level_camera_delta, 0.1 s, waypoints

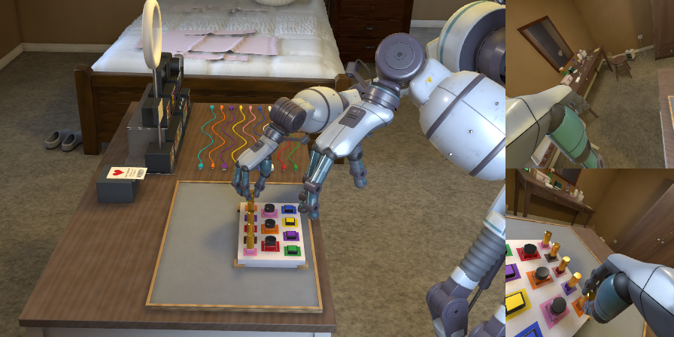R 10 879 1543, -6 100 -3, -87 -6 -49, 7, tips 21 43 153, 35 72 155, 9 68 153. L 155 530 937, 0 100 0, 74 0 67, 119, tips 22 14 152, 30 -130 154, 6 -130 154. Camera 962, 1 46 89, 100 -2 0

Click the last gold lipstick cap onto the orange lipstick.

R500500500500500500493t504523492i497486495m499491496 L499500500500501501500
